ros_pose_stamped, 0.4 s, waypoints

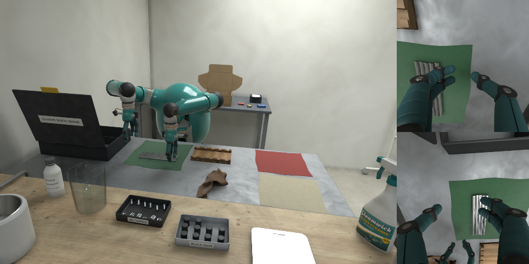R 618 -119 136, 0 0 -100, -100 -1 0, 70, tips 0 -49 146, 12 40 147, -12 37 146. L 645 95 62, 0 0 -100, 100 1 0, 28, tips 0 23 145, 12 -22 146, -12 -22 146. Base. Camera 1723 395 621, -92 -15 -36, -17 99 3
right_pose: {position: {x: 0.6184, y: -0.1195, z: 0.1358}, orientation: {x: 0.709, y: -0.705, z: -0.003, w: 0.000}}
right_gripper: {position: 0.0703}
right_thumb: {thumb_x: 0.0000, thumb_y: -0.0486, thumb_z: 0.1457}
right_index: {index_x: 0.0115, index_y: 0.0403, index_z: 0.1469}
right_middle: {middle_x: -0.0115, middle_y: 0.0373, middle_z: 0.1465}
left_pose: {position: {x: 0.6446, y: 0.0953, z: 0.0618}, orientation: {x: 0.704, y: 0.711, z: 0.002, w: 0.002}}
left_gripper: {position: 0.0283}
left_thumb: {thumb_x: 0.0000, thumb_y: 0.0234, thumb_z: 0.1450}
left_index: {index_x: 0.0115, index_y: -0.0222, index_z: 0.1463}
left_middle: {middle_x: -0.0115, middle_y: -0.0219, middle_z: 0.1463}
base: {forward: 0.0000, left: 0.0000, turn_left: 0.000}

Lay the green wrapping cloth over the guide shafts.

right_pose: {position: {x: 0.6252, y: -0.1111, z: 0.1112}, orientation: {x: 0.709, y: -0.705, z: -0.003, w: -0.001}}
right_gripper: {position: 0.0423}
right_thumb: {thumb_x: 0.0000, thumb_y: -0.0327, thumb_z: 0.1456}
right_index: {index_x: 0.0115, index_y: 0.0247, index_z: 0.1470}
right_middle: {middle_x: -0.0115, middle_y: 0.0254, middle_z: 0.1465}
left_pose: {position: {x: 0.6437, y: 0.0954, z: 0.0581}, orientation: {x: 0.704, y: 0.711, z: 0.002, w: 0.002}}
left_gripper: {position: 0.0302}
left_thumb: {thumb_x: 0.0000, thumb_y: 0.0244, thumb_z: 0.1449}
left_index: {index_x: 0.0115, index_y: -0.0235, index_z: 0.1462}
left_middle: {middle_x: -0.0115, middle_y: -0.0232, middle_z: 0.1462}
base: {forward: 0.0000, left: -0.0001, turn_left: 0.000}
